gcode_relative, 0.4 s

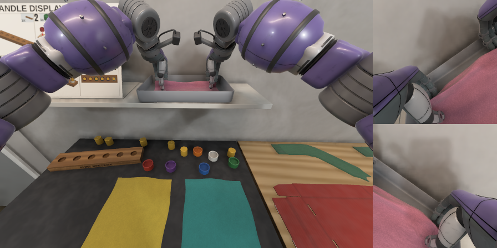R 681 -96 384, 9 0 -100, 100 -1 9, 33, tips 15 23 124, 21 71 126, 4 71 125, -12 69 121. L 661 91 384, 8 0 -100, -100 1 -8, 31, tips 15 -24 124, 21 -69 125, 4 -70 125, -13 -70 122. Base. Head 0 35. Camera 172 0 536, 82 0 -57, 0 -100 0

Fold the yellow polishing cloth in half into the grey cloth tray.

T1 G91 G1 X0.2 Y-0.1 Z8.0 A0.0 B-0.7 C0.0 S31.3
T1 M100 (thumb) 0.0 1.3 0.1
T1 M100 (middle) 0.0 -1.1 0.1
T2 G91 G1 X4.8 Y0.0 Z6.4 A0.0 B-0.8 C0.0 S31.0
